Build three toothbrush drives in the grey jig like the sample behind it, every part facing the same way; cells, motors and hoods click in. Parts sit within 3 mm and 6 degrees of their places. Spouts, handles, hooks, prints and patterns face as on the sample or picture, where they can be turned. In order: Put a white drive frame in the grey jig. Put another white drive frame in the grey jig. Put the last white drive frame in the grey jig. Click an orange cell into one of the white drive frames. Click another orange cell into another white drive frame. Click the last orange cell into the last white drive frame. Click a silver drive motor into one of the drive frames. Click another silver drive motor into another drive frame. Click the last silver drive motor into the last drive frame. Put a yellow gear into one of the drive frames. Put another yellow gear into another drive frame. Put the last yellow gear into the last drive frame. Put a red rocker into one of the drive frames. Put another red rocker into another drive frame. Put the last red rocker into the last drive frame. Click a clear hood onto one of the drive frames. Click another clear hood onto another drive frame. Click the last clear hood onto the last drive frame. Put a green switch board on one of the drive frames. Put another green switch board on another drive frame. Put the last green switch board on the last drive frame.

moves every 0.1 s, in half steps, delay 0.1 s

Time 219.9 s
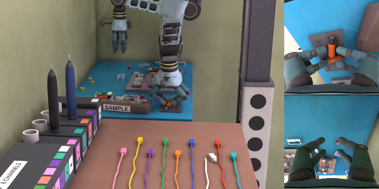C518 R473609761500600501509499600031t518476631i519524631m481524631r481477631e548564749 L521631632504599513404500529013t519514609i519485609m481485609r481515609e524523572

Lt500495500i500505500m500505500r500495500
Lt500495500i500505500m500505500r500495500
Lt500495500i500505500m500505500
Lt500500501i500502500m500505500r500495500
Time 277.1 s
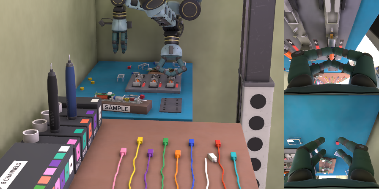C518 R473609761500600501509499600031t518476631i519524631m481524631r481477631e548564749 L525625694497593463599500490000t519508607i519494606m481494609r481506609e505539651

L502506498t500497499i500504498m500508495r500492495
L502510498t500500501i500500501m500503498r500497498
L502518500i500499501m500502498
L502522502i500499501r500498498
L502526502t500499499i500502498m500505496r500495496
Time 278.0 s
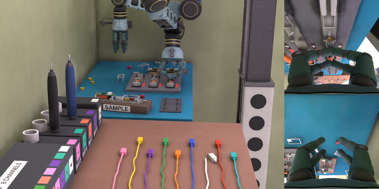C518 R474609761500600501509499600031t518476631i519524631m481524631r481477631e548564749 L526628694496594465599500489000t518506604i519496603m481495608r481505608e507541650

L494528498t500496500i500507498m500512490r500487490
Lm500513490r500486490
Lt500495499i500508497m500514489r500486489
hold
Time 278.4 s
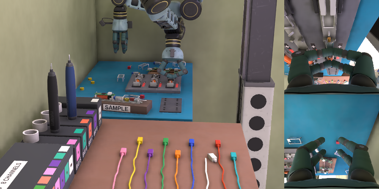C518 R474609761500600501509499600031t518476631i519524631m481524631r481477631e548564749 L526628694496594466599500489000t518506604i519496603m481495609r481505609e507542649

L494526498m500514488r500486488
L494518498t500499501i500503500m500508492r500492492
L494508498t500507504i500493504m500496498r500504498
L494492498t501512505i500486506m500487500r500513500
L496478498t501513505i500485506m500487501r500513501
L498472496i500485506
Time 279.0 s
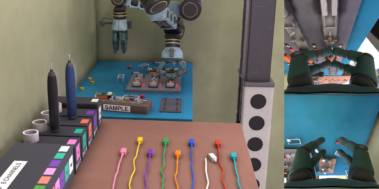C518 R473609761500600501509499600031t518476631i519524631m481524631r481477631e548564749 L526627695496594465599500489003t518512607i519493604m481491608r481509608e506542649

L500478496t500503501i500492503
Li500498501
L502498500
L502500500
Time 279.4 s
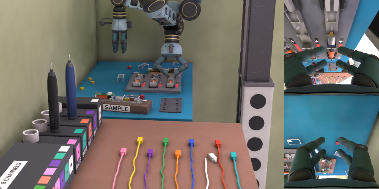C518 R473609761500600501509499600031t518476631i519524631m481524631r481477631e548564749 L525623694496593463599500490024t519520609i519480609m481481609r481519609e505540649

Li500501500
hold
hold
Rt500494501i500506501m500506501r500494501
Rt500480503i500519503m500520503r500480503
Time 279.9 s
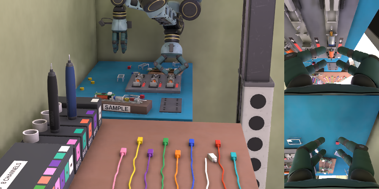C518 R473609761500600501509499600032t518476631i519524631m481524631r481477631e548564749 L525623694496593463599500490023t519519609i519481609m481481609r481519609e505540649

Rt500467502i500533502m500532502r500468502
Rt500467499i500535499m500533499r500467499
Rt500477497i500525497m500526497r500474497
Rt500489497
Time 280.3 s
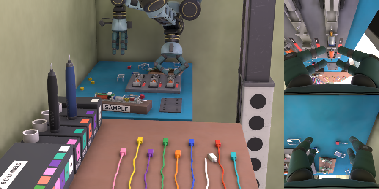C518 R473609761500600501509499600100t518441633i519557634m481556634r481445634e548564749 L525623694496593463599500490022t519519609i519481609m481481609r481519609e505540649

Ri500506498m500507498r500493498
hold
Rt500506499i500495499m500495499r500505499
R504502498500494500500t500512500i500489500m500488500r500511500 L500492494
R508504496500486498500t500511500i500489500r500511500 L495480482502496500500
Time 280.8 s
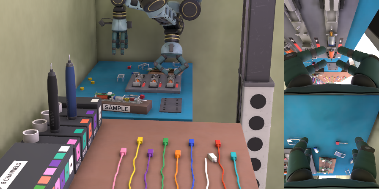C518 R473609761500600501509499600112t518436631i519564631m481565631r481436631e548564749 L525623694496593463599500490022t519519609i519481609m481481609r481519609e505540649

R518506489500462496500t500511500i500489500m500489500r500511500 L486456455506488500500
R527510483502436494500t500511500i500490500m500490500r500511500 L473438425510478500500
R537514476502406492500t500511495i500490498m500490498r500511497 L461440390516470499500
R545516470503386488500t500511488i500490492m500490493r500511491 L452454364520464501500
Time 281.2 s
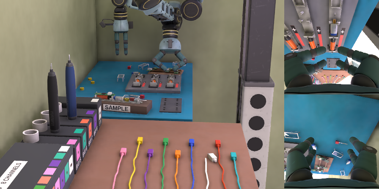C518 R476610759502600502482499598080t518453631i519549632m481549632r481451631e551564753 L522615686499594467600500498022t519519609i519481609m481481609r481519609e497535633

R547520466505372488500t500516482i500488486m500488486r500514485 L448474350520460501500
R545524464507366488500t500514485i500484483m500484483r500515483 L448490346520458503500
R542528460510366490500t500506494i500487486m500487486r500511487 L448502346520456503500
R538532458510370494500t500503497i500494494m500495494r500505494 L446508346520456507500
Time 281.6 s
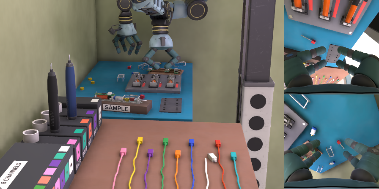C518 R484613754506599509419499558045t519471613i519532617m481532617r481469616e556563762 L513610660504598480598500522022t519519609i519481609m481481609r481519609e498525599

R532536461510384496500t500500499m500499498r500501499 L446514348520456507500
R527538467508404498500t500503499i500498500m500498500r500503500 L448518352518460509500
R517540477504436498500t500501499i500498498m500498498r500501499 L452520368516464509500
R509540486502464500500t500502500i500497499m500496499r500503499 L461518390512470509500
